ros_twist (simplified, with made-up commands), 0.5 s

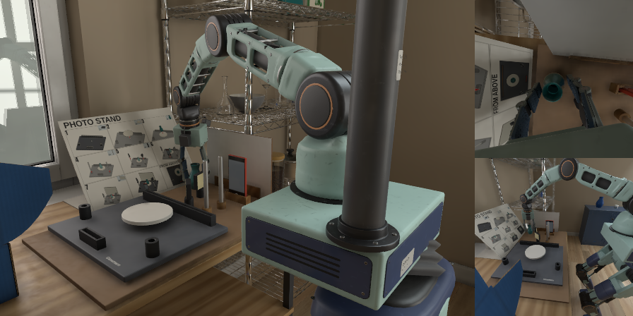R 667 -250 797, 7 -15 -99, -93 -36 -1, 64. Base. Camera -255 569 1189, 64 -72 -26, -75 -66 -1

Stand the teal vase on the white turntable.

twist: {linear: {x: 0.000, y: 0.000, z: -0.014}, angular: {x: 0.00, y: 0.00, z: 0.00}}
gripper: {position: 0.043}
cmd_vel: {linear: {x: 0.000, y: 0.000}, angular: {z: 0.000}}
